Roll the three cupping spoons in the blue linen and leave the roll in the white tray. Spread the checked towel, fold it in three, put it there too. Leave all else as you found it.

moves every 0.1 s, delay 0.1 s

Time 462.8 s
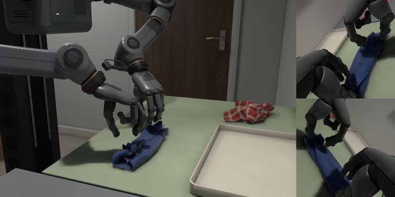C515 R482569418510599496599491512032t517522624i526571625m506571625r487540566e367508400 L494569445507600497441506580032t517478624i526429624m506429625r487460566e509488543

hold
L500500501500500500500
L500500501
hold
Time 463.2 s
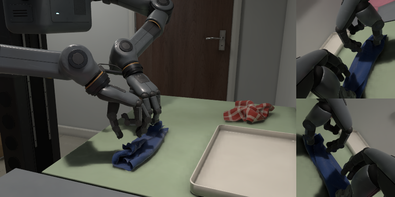C515 R483569418510599496599491513033t517522624i526571625m506571625r487540566e368508400 L493570444509600497440508579032t517478624i526429624m506429625r487460566e509489542

R500500498 Lt500501500i500499500m500499500
R498499492501503500500
R495497483501506500500
R492496474501510500500 L498502499498498499500
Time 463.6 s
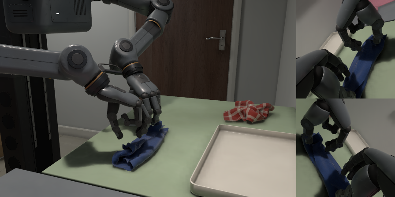C515 R482569415510599497599491510033t517522624i526571625m506571625r487540566e366507400 L493570444509600497440508579033t517478624i526428624m506428625r487460566e509489542

R491495468501512500500 L496505498496495498500
R492496472501510500500 L494508496494491497500
R495497480500507499500 L493509495492489496500
R498498490500504499500 L493510495492489496500
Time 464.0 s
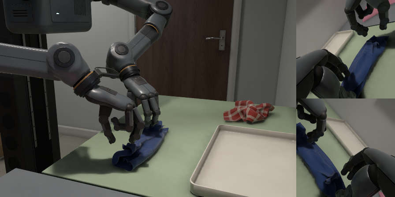C515 R479567404509600497599490496033t517522624i526571625m506571625r487540566e362505401 L492572443512599492434514574034t517478624i526428624m506428625r487460566e506494541

R499499497500502500500 L495510496494491497500
L498511497497494499500e492511493
L501511498499496500500e495506493
L504507497500497500500
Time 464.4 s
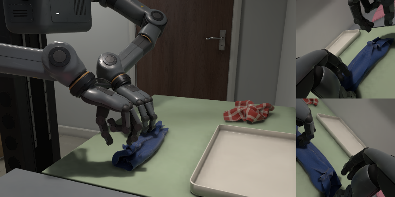C515 R478567401510599496599490492033t517522624i526571625m506571625r487540566e361505401 L490577440518597485425523562034t517478624i526428624m506428625r487460566e501503538

L506502496
L506500496
L507499495
L506498495
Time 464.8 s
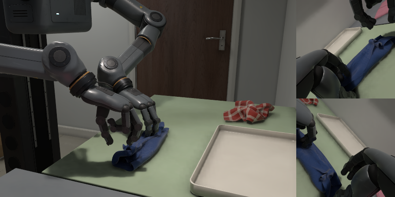C515 R478567401510599496599490492033t517522624i526571625m506571625r487540566e361505401 L493578439518597486424523561033t517478624i526428624m506428625r487460566e501503537

L506497496
L506497496
L505498497
L502499498
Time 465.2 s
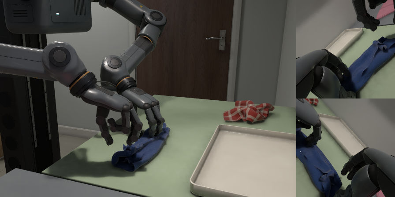C515 R478567401510599496599490492033t517522624i526571625m506571625r487540566e361505401 L495577437518597486424523561033t517478624i526428624m506428625r487460566e501503536

hold
hold
hold
R500500499500496501500 L498492501t500505500i500495500m500495500
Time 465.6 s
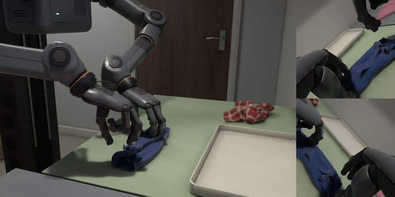C515 R478567401510599496599490492033t517522624i526571625m506571625r487540566e361505401 L495577436518597486424523561033t517478624i526428624m506428625r487460566e501502536

R500500498500492502500 L494485500499502499500t500507500i501493500m500493500e505492501
R500499496499488502500 L490486493498506498500e503492496
R499499495499486502500 L486491485497510497500e500496492
R500498495500488502500 L484494479495512496500e498498489
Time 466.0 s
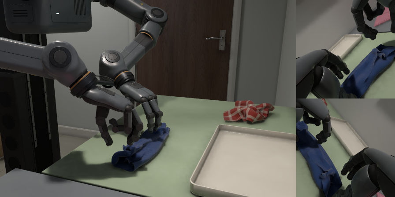C515 R478567400508600497599493508033t517522624i526571625m506571625r487540566e365495394 L491572433519596481430527566047t517485624i526422624m506422625r487460566e502500535

R500498496500492502500 L484497478495513495500
R499499498500496501500 L490501482496510496500
L495504487497507498500
R500500501 L501506493
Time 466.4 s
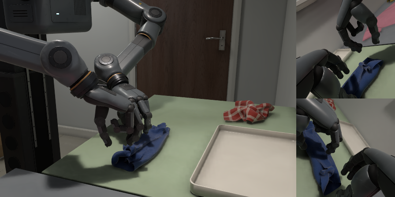C515 R478566399506600497599494516033t517522624i526571625m506571625r487540566e367489390 L487572425521594473443535574047t517485624i526421624m506421625r487460566e500500531

L505506496
L508504497
L508501497
L508500497
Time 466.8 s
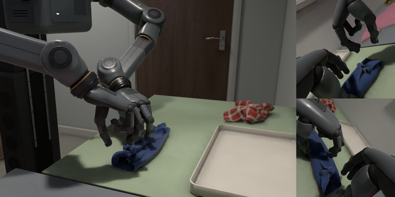C515 R478566399506600497599494516033t517522624i526571625m506571625r487540566e367489390 L489573423521594472443535575047t517485624i526421624m506421625r487460566e500501530

L508499497
L508499497e502495498
L509499497
L508498497
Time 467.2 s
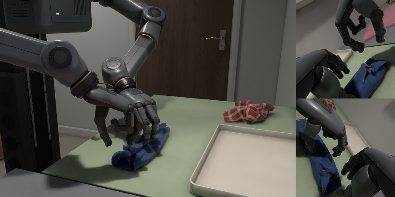C515 R478566399506600497599494516033t517522624i526571625m506571625r487540566e367489390 L493573421521594472443535574047t517485624i526421624m506421625r487460566e500500529

L508498497
L508499497
L506499497
L503499498
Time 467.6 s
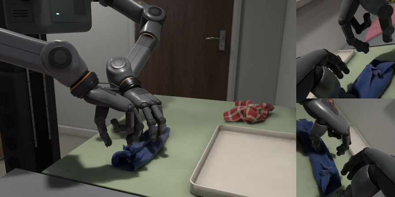C515 R478566399506600497599494516033t517522624i526571625m506571625r487540566e367489390 L496573420521594472443535574047t517485624i526421624m506421625r487460566e500499529

hold
hold
hold
Rt500504500i500499500m500499500 L500491503t500494500i500505500m500505500
Rt501508499i500497500m500497500r500500499 L501483507502500501500i499510500
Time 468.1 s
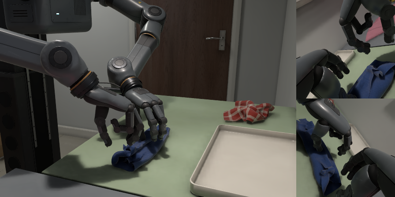C515 R478566399506600497599494516032t517523624i526571625m506571625r487540566e367489390 L496571420521594472443535574046t517484624i526422624m506422625r487460566e501498530

Rt500503500i500499500m500499500r500500501 L503485519505498504500t500494500i500505500m500505500e513482512
Rt500499500i500499500m500499500 L505491533507496507500t500495500i500504500m500505500e515481520
Rr500500501 L505496540509495508500t500496500i500502500m500505500e515482526
R500500502 L506498541510495508500t501492498i500505499m500504498r500500499e512485525
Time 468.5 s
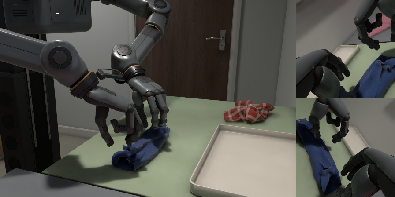C515 R478566399506600497599494516028t517525624i526569625m506569625r487540567e367489390 L498567433514597482437522574032t517477624i526429624m506429625r487460566e507491538

R500499506501502501500 L506499541510495509500t500499500i500501500m500502500r500500501e511483526
R500499511501505502500 L506498540510495509500t501492499i500503500m500504499r500500499e509482524
R501499518501508503500 L504499534508496507500t501485496i499507499m500508498r500500497e507484520
R502499522502510503500 L503500525506497505500t500498500i500501500m500501500r500499500e504489514
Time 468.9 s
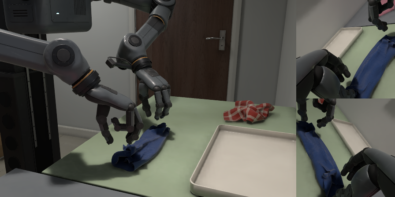C515 R478566404503600498600497509029t517524624i526569625m506569625r487540567e367495393 L500566450503600496430505571019t518469622i525433624m506434623r487460565e511484548

R501499519502509503500 L502500513t499506501i500498500m500497501r500500501
R501499513501506502500
R501499507500503501500 Li500497501
L500500499501500500500
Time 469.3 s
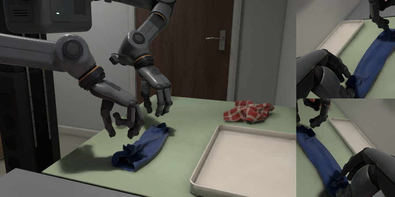C515 R478566410500600500600500499029t517524624i526569625m506569625r487540567e367501396 L501566454501600499429501571026t517474623i525432624m506431624r487460566e512483550

R500500500
Lt500501500
Rt500497500i500503500m500503500 Lt500503500i500498500m500498500
Rt500492500i501508500m500508500 Lt500508500i501493500m500492500
Rt500486500i501513500m500513500 Lt500513500i501487500m500487500
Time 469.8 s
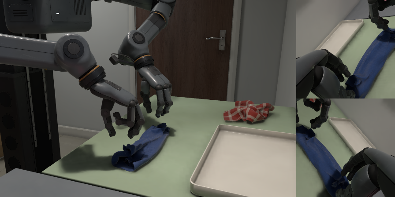C515 R478566410500600500600500499034t517522624i526572625m506572625r487540567e367501396 L501566453501600500429501571032t517477623i526429625m506429624r487460566e512482550

Rt500483500i502517500m500517500 Lt500517500i502484500m500483500
Rt500482500i502518500m500518500
hold
hold
